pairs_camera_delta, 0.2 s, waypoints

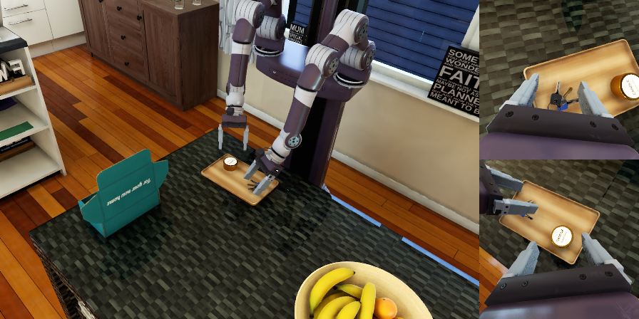R -27 -50 1482, -5 100 7, -100 -5 -2, 84. L 47 89 1397, -58 75 33, -39 -61 69, 77. Base. Camera 989, 6 -77 -64

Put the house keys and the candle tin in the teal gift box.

R: position x=-2 y=+16 z=-1 rotation rx=-0.2 ry=+0.1 rz=+0.2 | L: position x=+0 y=+0 z=+0 rotation rx=+0.0 ry=+0.0 rz=+0.0 | base forward=+0 left=+0 turn_left=+0.0
